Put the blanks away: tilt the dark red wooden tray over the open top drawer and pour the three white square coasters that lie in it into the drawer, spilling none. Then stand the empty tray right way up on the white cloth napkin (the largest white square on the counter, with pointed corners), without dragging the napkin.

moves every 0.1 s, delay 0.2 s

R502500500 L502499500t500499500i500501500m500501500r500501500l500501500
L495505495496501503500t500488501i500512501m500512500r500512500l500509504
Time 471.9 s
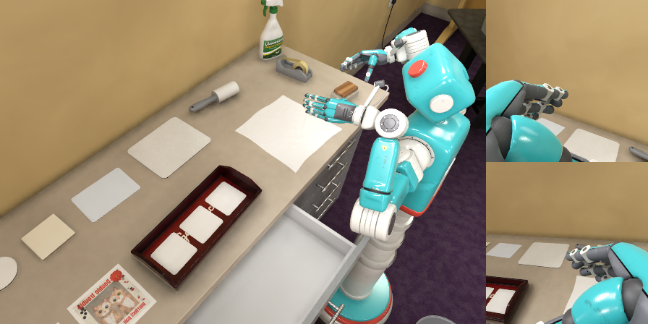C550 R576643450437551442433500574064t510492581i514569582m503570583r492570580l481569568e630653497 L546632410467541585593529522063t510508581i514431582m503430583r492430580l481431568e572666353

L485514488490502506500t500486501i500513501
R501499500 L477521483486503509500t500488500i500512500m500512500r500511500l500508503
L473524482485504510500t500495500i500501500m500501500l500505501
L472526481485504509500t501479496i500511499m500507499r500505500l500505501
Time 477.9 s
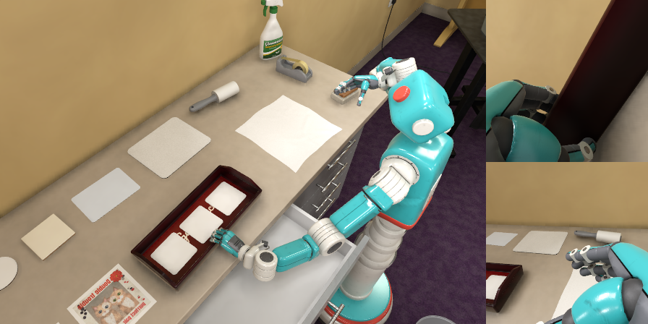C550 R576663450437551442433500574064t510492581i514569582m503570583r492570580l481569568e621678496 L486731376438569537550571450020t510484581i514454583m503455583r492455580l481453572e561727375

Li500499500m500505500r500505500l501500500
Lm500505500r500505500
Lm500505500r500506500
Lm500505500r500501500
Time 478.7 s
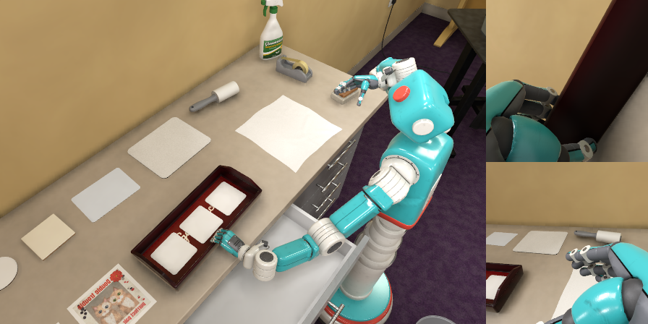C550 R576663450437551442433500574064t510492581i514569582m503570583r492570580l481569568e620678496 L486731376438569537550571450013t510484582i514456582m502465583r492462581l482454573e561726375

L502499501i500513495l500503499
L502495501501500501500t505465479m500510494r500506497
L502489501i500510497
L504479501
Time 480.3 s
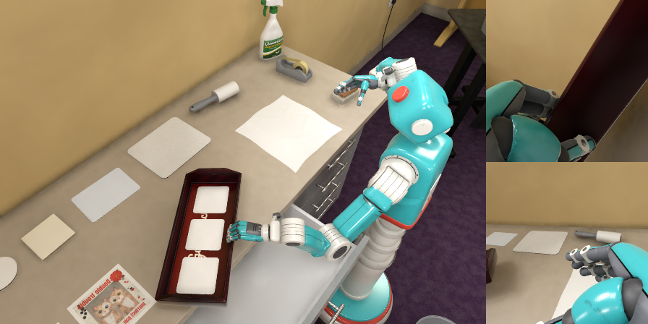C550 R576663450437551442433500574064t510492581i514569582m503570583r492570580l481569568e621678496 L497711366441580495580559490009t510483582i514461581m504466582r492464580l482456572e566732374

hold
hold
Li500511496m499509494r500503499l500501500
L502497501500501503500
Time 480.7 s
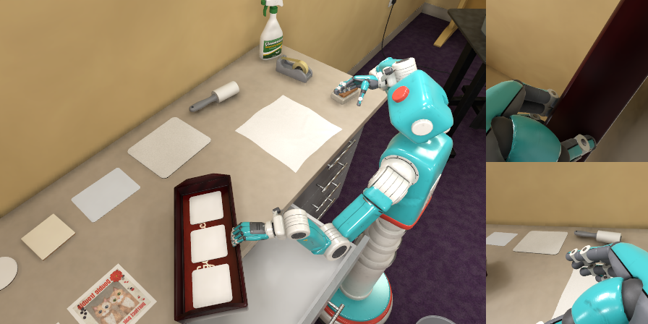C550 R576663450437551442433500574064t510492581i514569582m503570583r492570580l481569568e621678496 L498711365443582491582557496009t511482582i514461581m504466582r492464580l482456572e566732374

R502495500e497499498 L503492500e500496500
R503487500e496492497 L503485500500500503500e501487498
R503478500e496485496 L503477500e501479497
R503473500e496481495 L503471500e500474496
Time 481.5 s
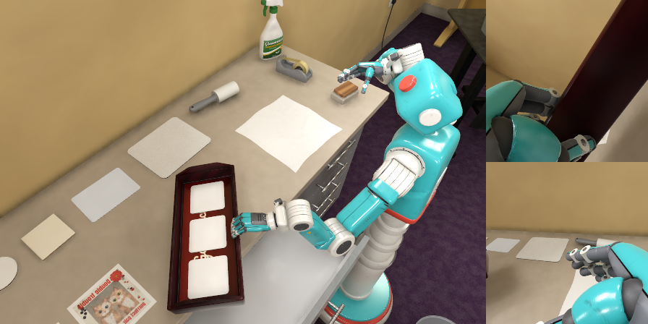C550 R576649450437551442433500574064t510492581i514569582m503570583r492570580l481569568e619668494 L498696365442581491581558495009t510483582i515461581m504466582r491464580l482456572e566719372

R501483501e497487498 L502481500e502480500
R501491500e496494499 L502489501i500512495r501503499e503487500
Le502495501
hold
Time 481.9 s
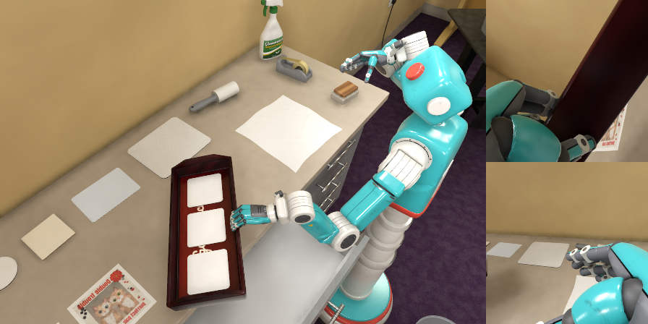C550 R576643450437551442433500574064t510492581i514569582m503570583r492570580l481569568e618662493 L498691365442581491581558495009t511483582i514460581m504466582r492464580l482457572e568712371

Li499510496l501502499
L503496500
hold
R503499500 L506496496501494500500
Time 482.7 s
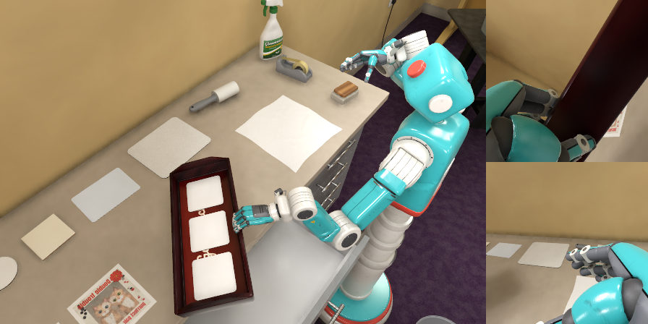C550 R576643450437551442433500574064t510492581i514569582m503570583r492570580l481569568e618662493 L501691362450585482584553512009t510482582i514460581m504466582r492463580l483456572e568711372

L512496489503481495500
L512496489503481495500
L512497489503481495500
L512497489503481495500
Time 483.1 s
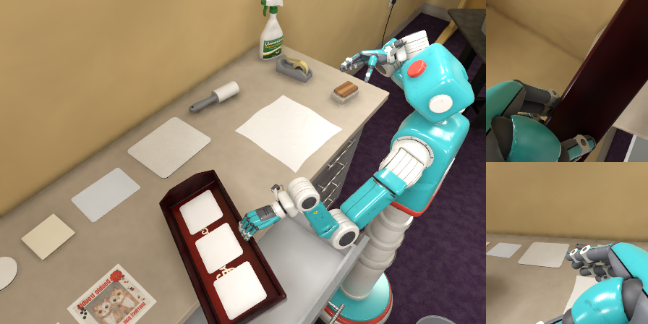C550 R576643450437551442433500574064t510492581i514569582m503570583r492570580l481569568e618662493 L505690357463589475583544534009t511482582i514460582m504466582r492464580l483456572e566709372

L512497490504481496500
L512496490505481496500t506465477i499511496m499510494l500501500
L512497489505481496500
L511497489505481496500t505468479i499512495m500512492r500505498
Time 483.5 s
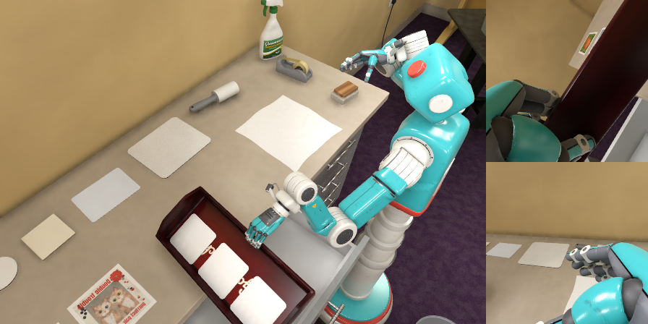C550 R576643450437551442433500574064t510492581i514569582m503570583r492570580l481569568e618662493 L509690353478594473573534559007t511480581i514460582m504465583r492463580l483456572e563705371

L511497490505482497500
L511498490506482497500
L511499491506482497500t503470481i500515495m502510494l499500500
L510499491507482497500e490492510
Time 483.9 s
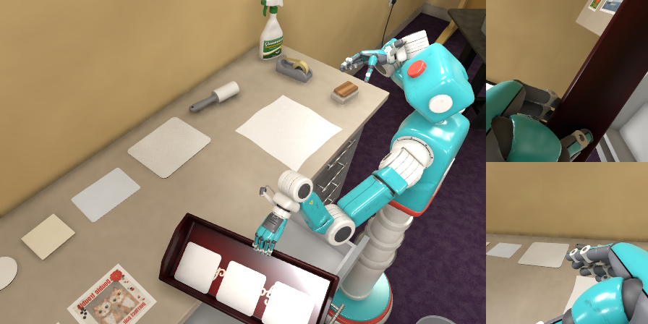C550 R576643450437551442433500574064t510492581i514569582m503570583r492570580l481569568e618662493 L514691347493598479554521582006t512478580i513459581m501465583r491465580l483458572e561701370

L509500492507482498500i500515494m502508495r501503499l500501500e486493519
L508501494508482498500e487492520
L507502495508483498500e489490516
L506503496509483499500e490488513
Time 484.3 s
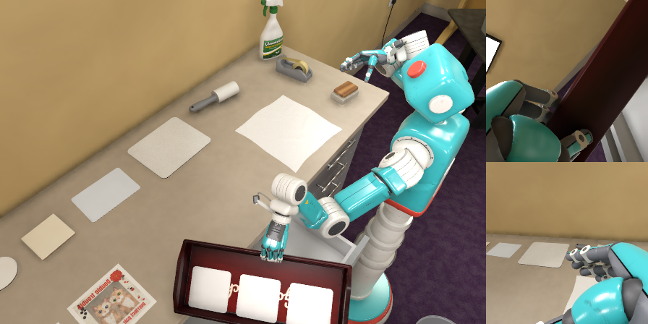C550 R576643450437551442433500574064t510492581i514569582m503570583r492570580l481569568e618662493 L517692345501599490534509594006t512478580i513459581m501465583r492464580l482458572e557698376

L505505497510483499500e492488511
L504506499511484500500t502471482m503510494r501504498l500501500e493487509
L502507501511485500500e494487508
L501508504512485501500e494487507
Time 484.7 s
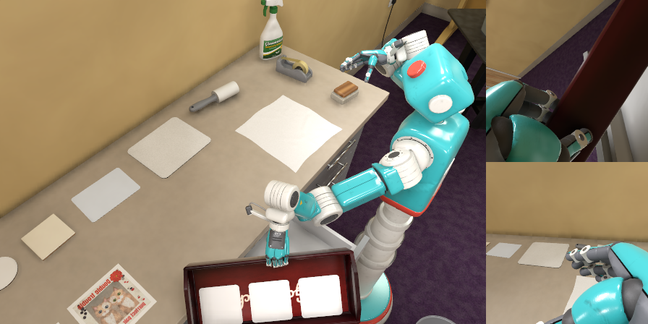C550 R576643450437551442433500574064t510492581i514569582m503570583r492570580l481569568e618662493 L518695344503600507510493599005t512478580i512459581m501465583r492465580l482459572e553693380

L500508505513485502500t501471482m502511493r500503499l500501500e496488506
L500506506513486503500e496487504
L500506507513486503500e496486504
L500506508513486504500t500472482m501513491r500504498l500501500e496487505
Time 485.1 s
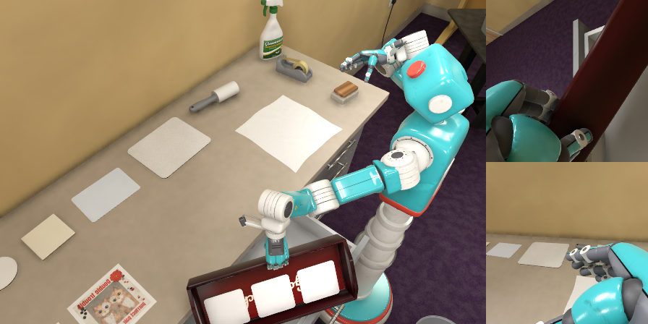C550 R576643450437551442433500574064t510492581i514569582m503570583r492570580l481569568e618662493 L517699346497596527489473596005t512477580i512460581m503465583r492465580l482460572e552689383

L500506509513487504500e497490502
L500506508513487505500e498491503
L500507508513487506500e497490506
L500508508513487507500e497491508
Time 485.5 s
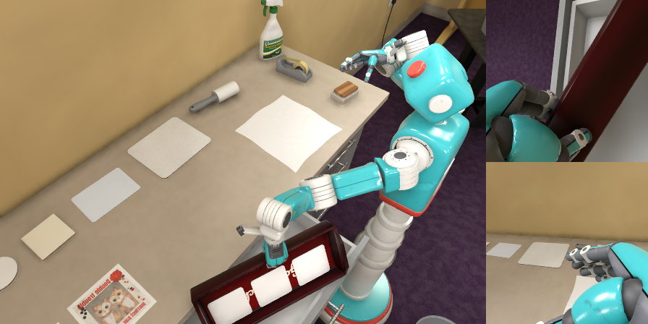C550 R576643450437551442433500574064t510492581i514569582m503570583r492570580l481569568e618662493 L516703350485588544473453584005t511477580i512460581m502465583r491465580l482460572e551685385

L501510508513488508500e497493508
L502512507514489509500t500473483r501504499l500501500e497492506
L502513506514490509500e498491505
L503513505514490510500e499491505
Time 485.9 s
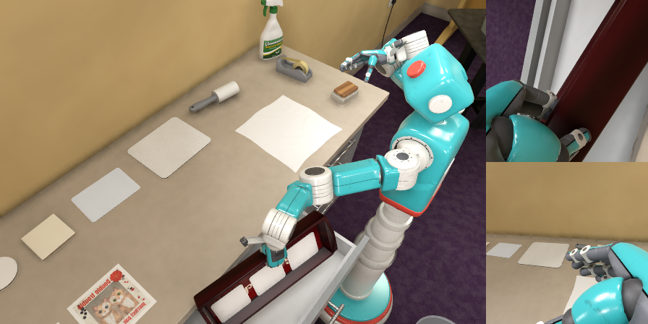C550 R576643450437551442433500574064t510492581i514569582m503570583r492570580l481569568e618662493 L514709354464573558466432564004t511476580i512460581m502464583r491465581l482461572e550682389

L504513505514491511500t500475484i501515493m502516489l501502500e499490503
L506512504514493512500t500477486i501516493e499492498
L507510502514495513500i500515493r501505498l500501500e501496496
L509508499514496513500i497513495m502517488r501504498l500501500
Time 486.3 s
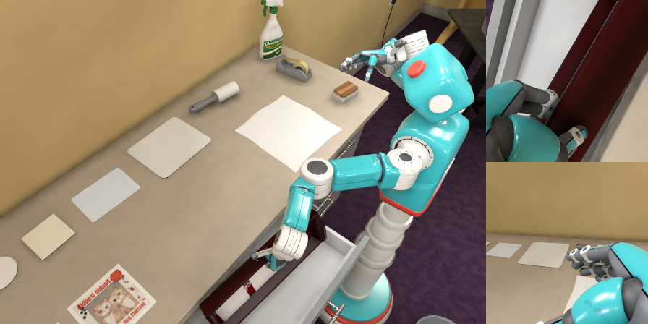C550 R576643450437551442433500574064t510492581i514569582m503570583r492570580l481569568e618662493 L515714355448555565470417547003t511474579i516459582m502463583r491464581l482462572e549678390

L510505497514496513500
L511503496514497514500i500514494r501506497l501502499e503494485
L511500496514498515500t500478486i500516493r501507497e504491480
L511499495514499515500i499515493l500501500e507492476
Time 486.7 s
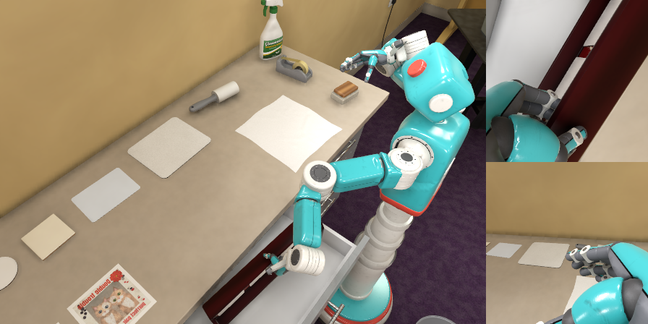C550 R576643450437551442433500574064t510492581i514569582m503570583r492570580l481569568e618662493 L517717355436529571486405527003t510473579i514459582m502463583r491464581l482463572e550677385

L510499494514499515500i496513494r501503499e509493474
L511500493514500515500e512494472
L511500493514500515500i500514494r501504498l500501500e513499472
L508499495510500511500e510502481
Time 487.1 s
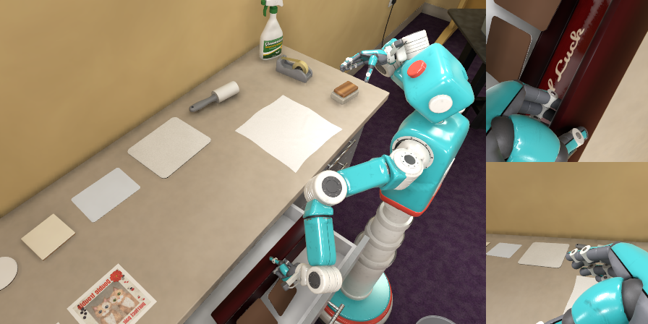C550 R576643450437551442433500574064t510492581i514569582m503570583r492570580l481569568e618662493 L522717352432496573510401504003t510474580i515459582m502463583r492465581l482464572e554674375

hold
hold
L502498501500500499500
hold
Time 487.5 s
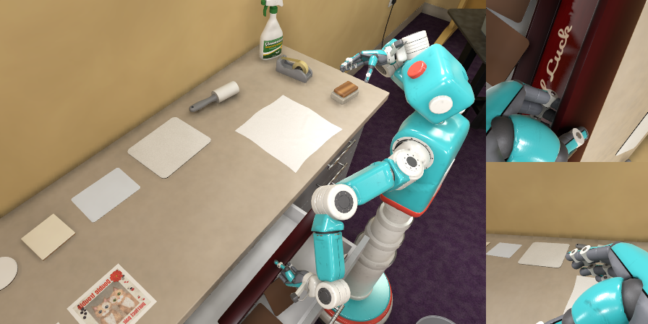C550 R576643450437551442433500574064t510492581i514569582m503570583r492570580l481569568e618662493 L523716351432487572516401498003t510474580i513460582m502463582r492465580l482465572e556674370

hold
hold
L502498500501500500500
Lt499476485i500515493m502517488r501505498l500501500
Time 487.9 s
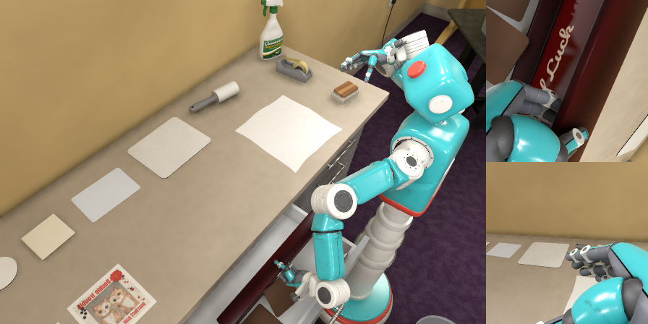C550 R576643450437551442433500574064t510492581i514569582m503570583r492570580l481569568e618662493 L523717351432488572515401498003t510474580i513460582m502463582r492465580l482465572e556675370

L500494501496502496500t501472481i500518491m502519487
L497490501491503490500t501472480
L496487500487504487500i498517492
L496487500486505486500m502519486
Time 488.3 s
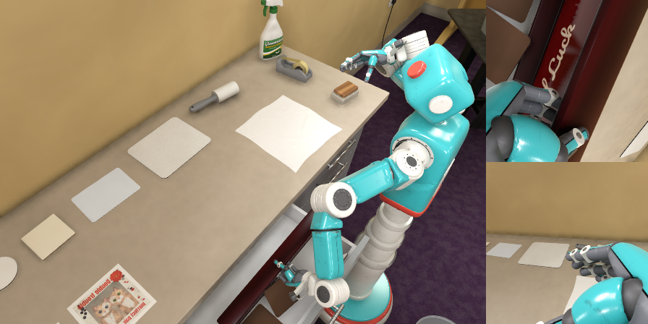C550 R576643450437551442433500574064t510492581i514569582m503570583r492570580l481569568e618662493 L522715351433497574508400503003t510475580i514460582m502463582r492465581l482466572e555674372

L496486500486505487500
L497486500486505487500i497515493
L497486499485506488500r500506497
L497486499485506488500
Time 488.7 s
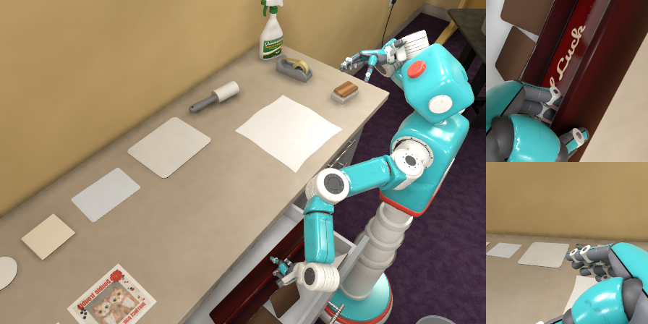C550 R576643450437551442433500574064t510492581i514569582m503570583r492570580l481569568e618662493 L520711351441525577490404524003t510475580i517460582m502464582r492465581l482465572e552672378

L498487500485507489500
L498487500485507489500t502471480r501505498l502502499
L499487500484507490500
L499487500484508491500
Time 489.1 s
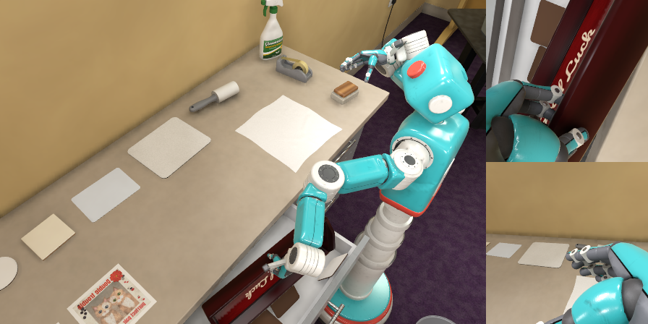C550 R576643450437551442433500574064t510492581i514569582m503570583r492570580l481569568e618662493 L518706350457554572477416549003t510475580i519460582m502464582r491465581l482464572e551672382

L500488501484509491500
L501489501484509491500i494517491
L503491500484509492500
L504492500484510493500
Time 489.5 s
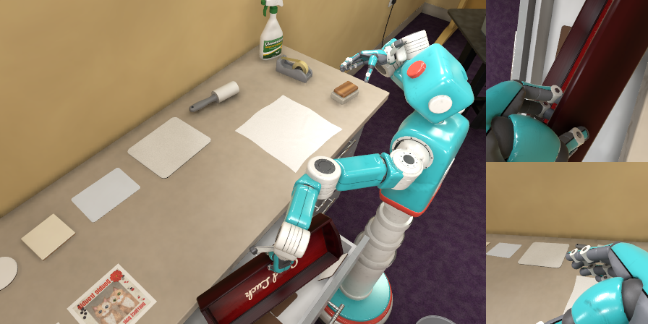C550 R576643450437551442433500574064t510492581i514569582m503570583r492570580l481569568e618662493 L518703350474574562475433570003t511474580i517460582m502463582r491465581l482464572e550672386

L505491501483510494500t502473481i496519490l502503499
L506490502483511494500
L506490504484511495500e498505520
L507490504484512496500e499504520
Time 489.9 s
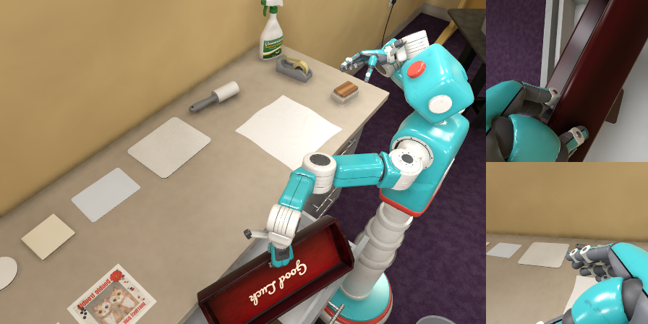C550 R576643450437551442433500574064t510492581i514569582m503570583r492570580l481569568e618662493 L519700350489589545482454587003t511474580i516459582m502463583r491465581l482464572e549674392

L508489506484512496500
L509488507483512497500
L509488509483513498500
L509488511484514498500
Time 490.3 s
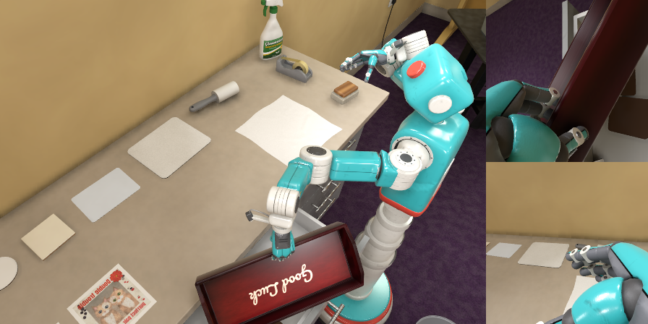C550 R576643450437551442433500574064t510492581i514569582m503570583r492570580l481569568e618662493 L522697352499596527495473596003t511474580i516459582m502463583r491465581l482464572e549677401

L509488514485514499500i497520489m502519486r501504497
L508489517486515500500
L507491521487516500500r501505497l502504498
L507494524487517501500r501508496
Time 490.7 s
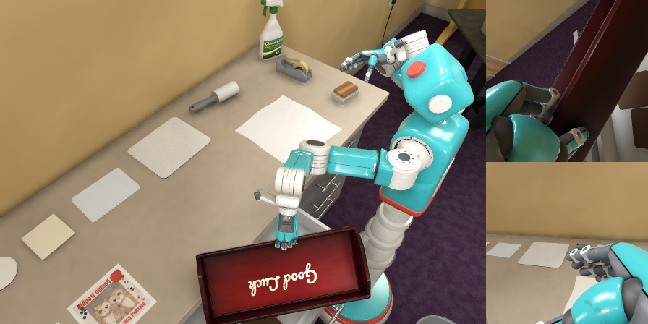C550 R576643450437551442433500574064t510492581i514569582m503570583r492570580l481569568e618662493 L525694357503600507515493599003t510475580i515460582m502464583r492465581l482464572e551682412

L506496527488517502500
L506498530490518502500
L505499533491518502500r501506497l502503499e520520525
L505500536492519503500e522528519
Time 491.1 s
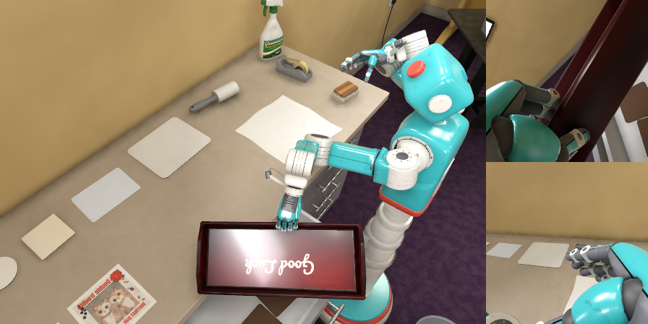C550 R576643450437551442433500574064t510492581i514569582m503570583r492570580l481569568e618662493 L527693368501600491539508592004t510476580i515460582m502465583r491466580l483464572e557688424

L505502539492519503500t503470480r501504498l501503499e524532515
L505503541493519503500e524531511
L505503543494519504500e524531506
L505503545495520504500i498518490e523531500
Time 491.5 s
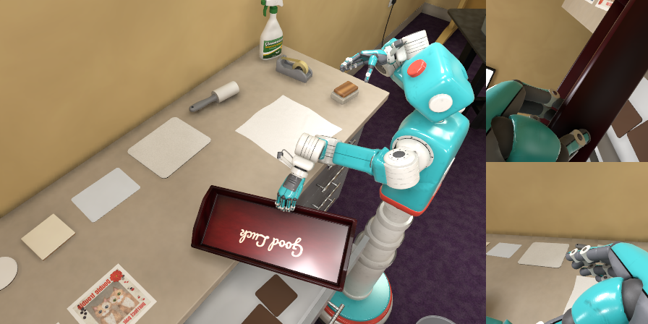C550 R576643450437551442433500574064t510492581i514569582m503570583r492570580l481569568e618662493 L528694384493598481562519576004t510477580i515461582m503465582r491466580l483464572e567700431

L506504546495520504500e521530495
L506505546496519504500e519527492
L506505545496519504500e515524489
L507505545496520505500e512521487
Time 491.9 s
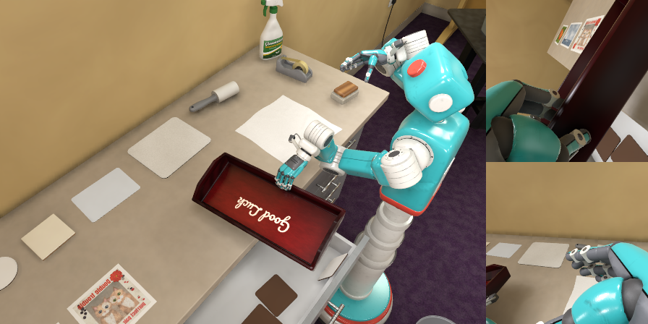C550 R576643450437551442433500574064t510492581i514569582m503570583r492570580l481569568e618662493 L529697403482596479580526554004t511477580i515461582m503465582r491466580l482464572e576712430

L508505544496520505500e509518486
L510505543497519505500e508515487
L511505541497519506500e506512487
L512505539497519506500e504511487
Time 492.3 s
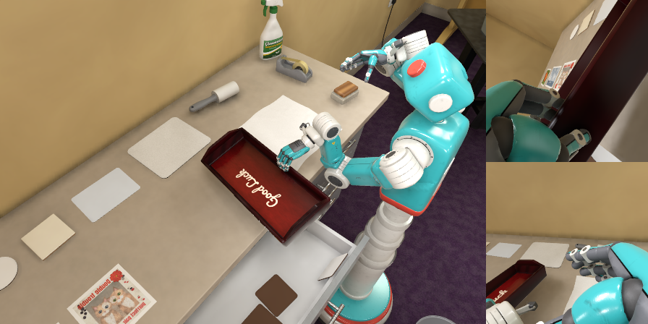C550 R576643450437551442433500574064t510492581i514569582m503570583r492570580l481569568e618662493 L533700424470594483591533525004t511477581i515461582m503465582r491466580l482464572e580719425

L513505537498520507500e501509486
L514506536498520507500e502508487
L514506534499519507500e501507488
L514505532499518507500e500506489
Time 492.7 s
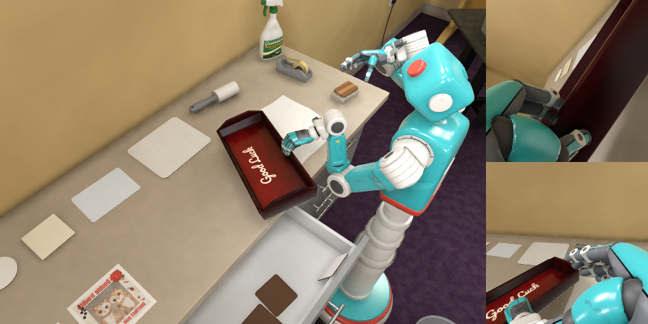C550 R576643450437551442433500574064t510492581i514569582m503570583r492570580l481569568e618662493 L537703438461591489592540500004t511477581i515461582m503465582r491466580l483464572e582723419

L511503522499513505500t504468479l501504498e500504493
L506500509500506503500
hold
Li498516491
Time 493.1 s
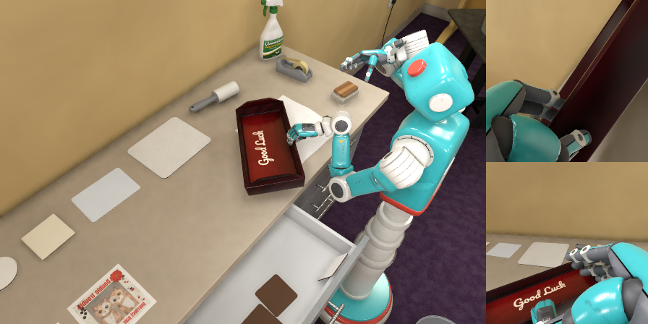C550 R576643450437551442433500574064t510492581i514569582m503570583r492570580l481569568e618662493 L541705448455589497588544482004t510478581i515461581m503465582r491465580l482463572e583725417

L500497499500499503500
hold
L503498503500502503500
L510500512501509504500
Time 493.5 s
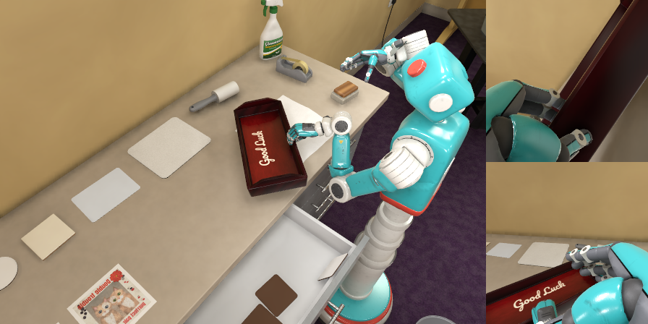C550 R576643450437551442433500574064t510492581i514569582m503570583r492570580l481569568e618662493 L541705448454589497588545483004t511478581i515461581m503465582r491466580l482464571e583725416

L516502521501516504500
L518503525502519504500
L517503525503519505500t502468478i498518491r501502499e499503493
L516504524503518505500e492501489
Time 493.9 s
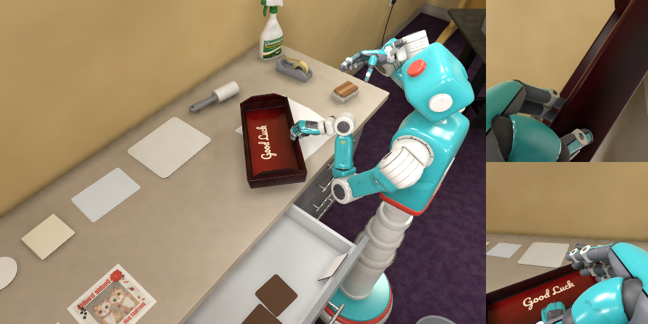C550 R576643450437551442433500574064t510492581i514569582m503570583r492570580l481569568e618662493 L547707457452587509580548465005t512478581i515461581m503466582r492467580l482465571e586726416

L515506522502518504500e489500487
L514507521502519504500r501504498e488499486
L514508519503519504500e488499486
L513508518503519504500e492499487
